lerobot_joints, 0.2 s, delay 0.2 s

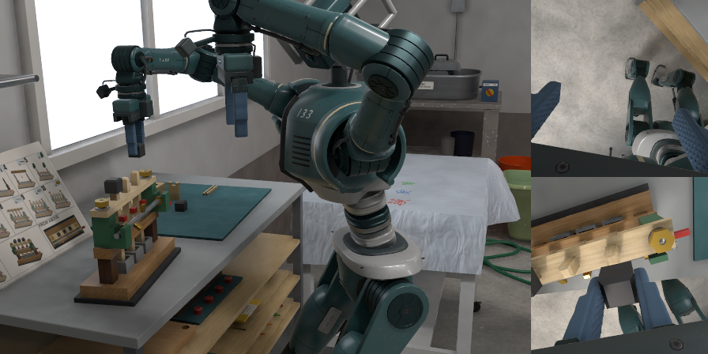R joints 117 29 -101 84 -66 96 79, 487 -129 296, -1 0 -100, -41 -91 1, 30. L joints -6 124 45 109 -43 107 -137, 299 297 420, 0 0 -100, 0 -100 0, 110. Torso joints 407. Base. Camera 432 1363 613, -16 -95 -26, -98 17 -2
{"right_j1.pos": 117.3, "right_j2.pos": 28.7, "right_j3.pos": -100.6, "right_j4.pos": 84.3, "right_j5.pos": -66.0, "right_j6.pos": 96.0, "right_j7.pos": 78.7, "right_grip.pos": 27, "left_j1.pos": -5.6, "left_j2.pos": 124.1, "left_j3.pos": 44.7, "left_j4.pos": 109.4, "left_j5.pos": -43.4, "left_j6.pos": 107.3, "left_j7.pos": -137.4, "left_grip.pos": 100, "t1.pos": 406.8, "forward.pos": 0.0, "left.pos": 0.0, "turn_left.pos": 0.0}

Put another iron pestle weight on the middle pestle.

{"right_j1.pos": 113.8, "right_j2.pos": 17.3, "right_j3.pos": -100.0, "right_j4.pos": 72.6, "right_j5.pos": -67.4, "right_j6.pos": 94.4, "right_j7.pos": 75.2, "right_grip.pos": 17, "left_j1.pos": -5.6, "left_j2.pos": 124.2, "left_j3.pos": 44.7, "left_j4.pos": 109.5, "left_j5.pos": -43.2, "left_j6.pos": 107.2, "left_j7.pos": -137.3, "left_grip.pos": 100, "t1.pos": 406.8, "forward.pos": -0.1, "left.pos": -0.1, "turn_left.pos": 0.0}
